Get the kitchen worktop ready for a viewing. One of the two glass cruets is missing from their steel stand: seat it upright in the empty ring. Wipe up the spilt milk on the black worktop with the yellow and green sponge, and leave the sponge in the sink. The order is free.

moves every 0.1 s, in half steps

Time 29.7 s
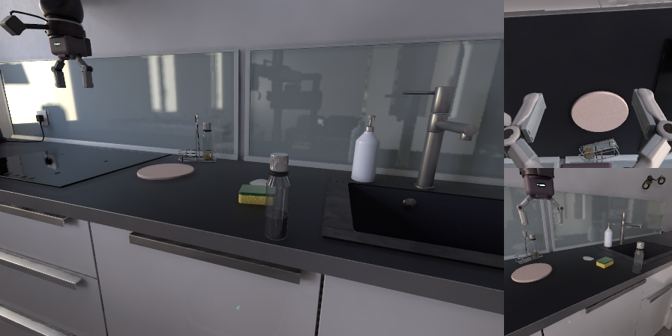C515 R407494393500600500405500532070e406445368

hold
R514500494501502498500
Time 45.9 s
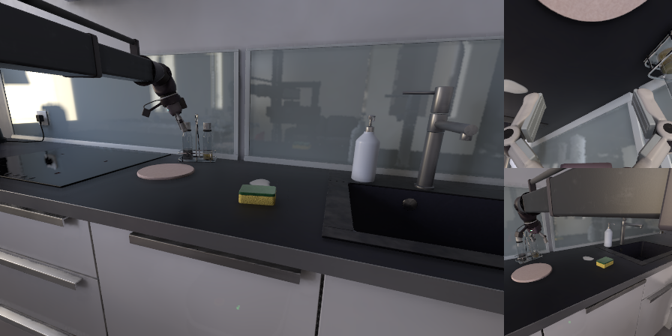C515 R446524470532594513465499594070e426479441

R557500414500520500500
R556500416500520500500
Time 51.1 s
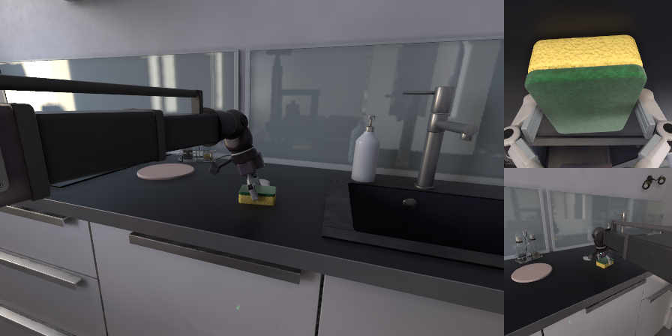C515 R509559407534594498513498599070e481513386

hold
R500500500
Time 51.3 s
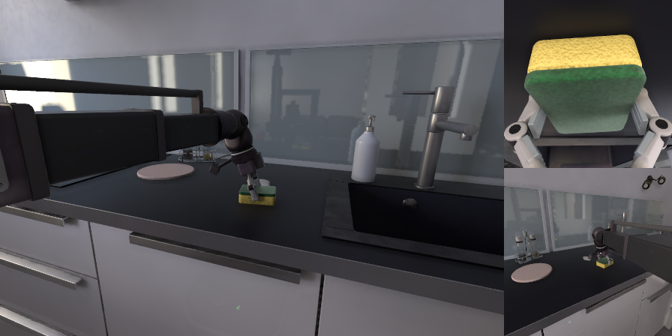C515 R509559407534594497513498599059e481513386

hold
hold
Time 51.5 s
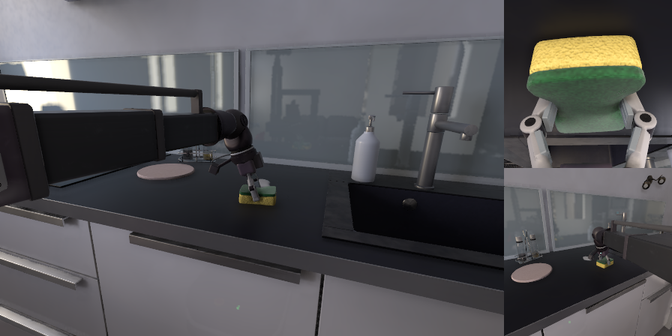C515 R509558407534594497513498599048e481513386

hold
hold
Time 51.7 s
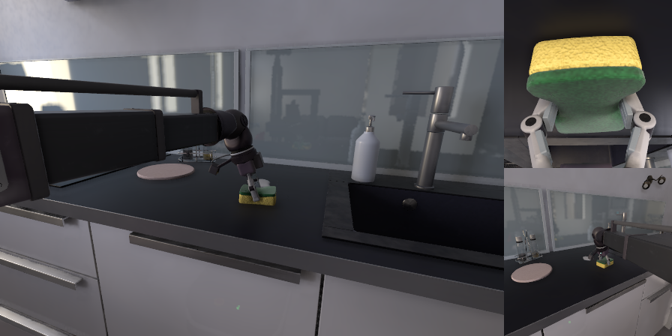C515 R509558407534594497513498599047e481513386

R502500501500500500496
hold
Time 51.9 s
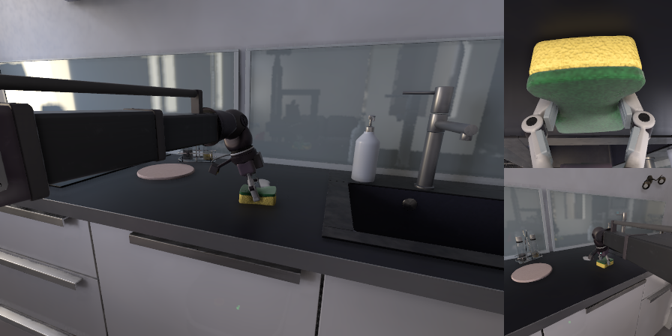C515 R509558407534594497513498599046e481513386

hold
hold
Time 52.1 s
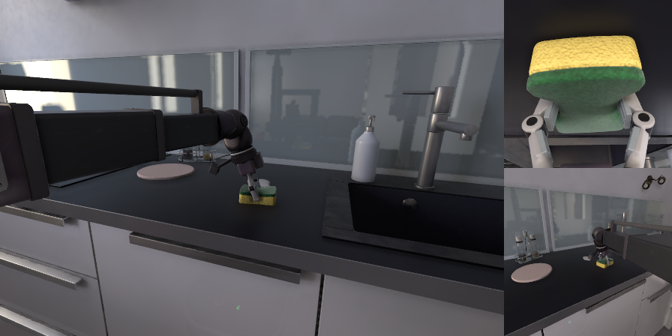C515 R509558407534594497513498599046e481513386

hold
R500496500
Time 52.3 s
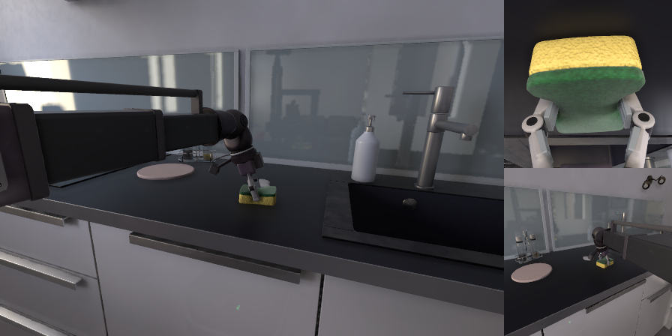C515 R509558407534594497513498599046e481513386

R500484500e500484500
R502474501e500474500
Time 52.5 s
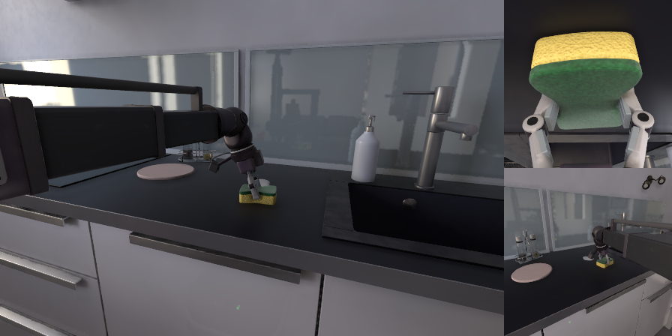C515 R509556407534594497513498599045e480511386

R502472501500500500496e500474500
R500484500500500500509
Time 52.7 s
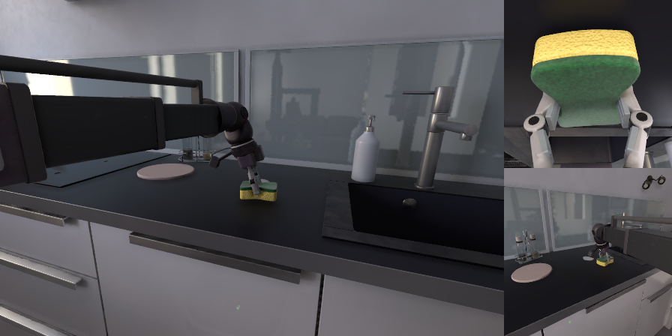C515 R509553407534594497513498599044e481508386

hold
hold
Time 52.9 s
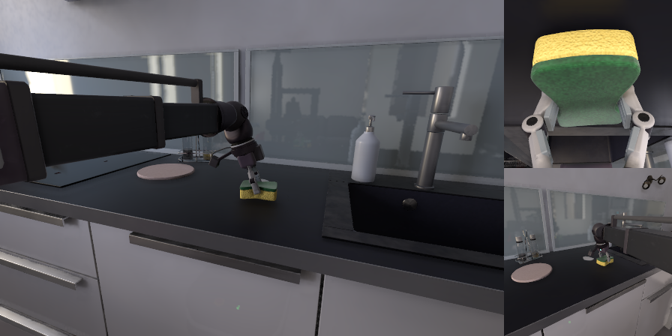C515 R509554407534594497513498599046e481508386

hold
hold
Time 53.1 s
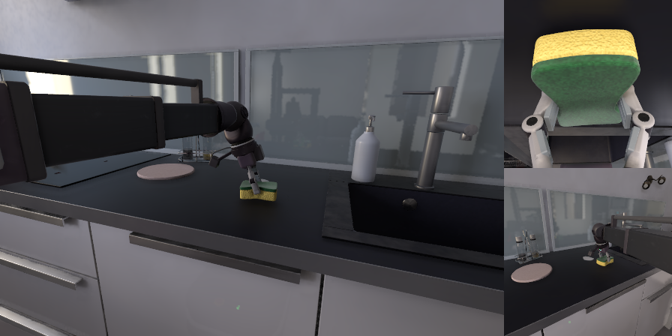C515 R509554407534594497513498599046e481508386

hold
R505498507500492500500
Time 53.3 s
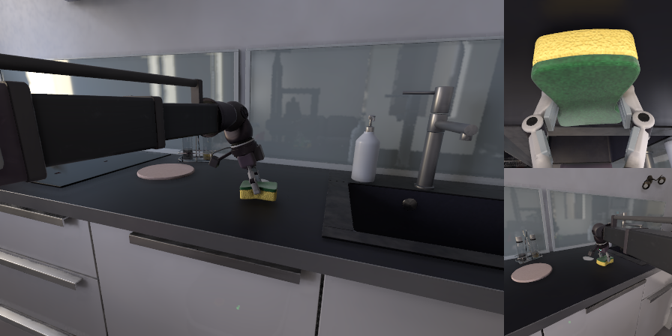C515 R509554407534594498513498599046e481508386

R514498518498484499500
R521498530499476497500
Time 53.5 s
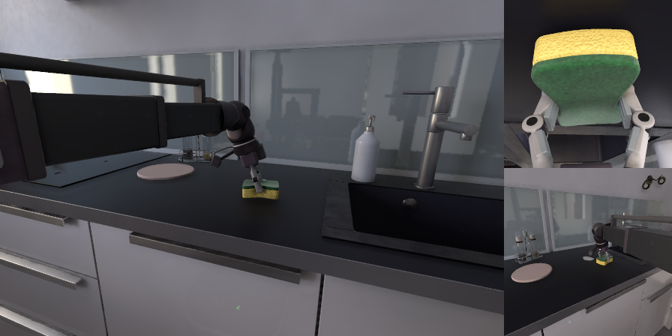C515 R511553409535594500505498600046e482507387

R525500536499470497500
R525500536498468499500
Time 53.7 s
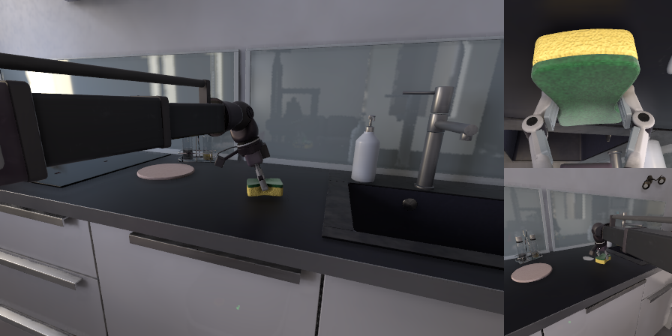C515 R514553414535594503493499600046e484508389

R526498537498466499500
R528498538501468498500
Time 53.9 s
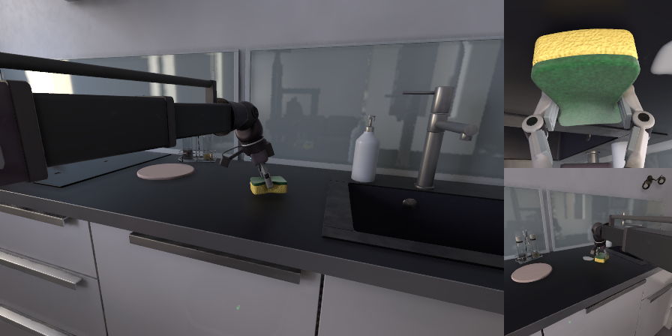C515 R516553417535593506483499599046e487508392

R526498537501468498500
R524500534499470497500
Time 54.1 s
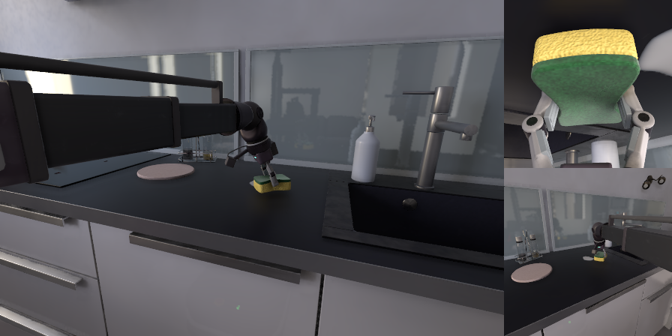C515 R519553421534593511471499596046e490508394

R520498528498476499500
R515498520500482500500
